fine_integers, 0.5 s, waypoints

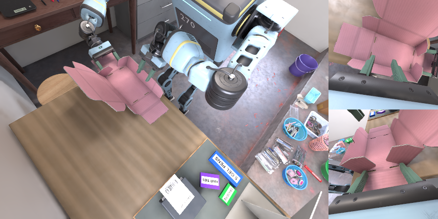R 473 -189 777, -1 87 -49, 100 1 0, 89. L 427 -4 868, 44 -7 -90, 6 -99 11, 46. Base. Camera 741 332 1448, -40 -23 -89, -71 69 15
47319,-18941,77726,-15629,-15831,-9160,8949,42658,-418,86811,29690,1283,6833,4638,0,0,0

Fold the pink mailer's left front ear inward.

47169,-18903,76880,-15710,-15877,-9048,8950,42160,5333,86384,24605,8241,-514,3440,1,16,1
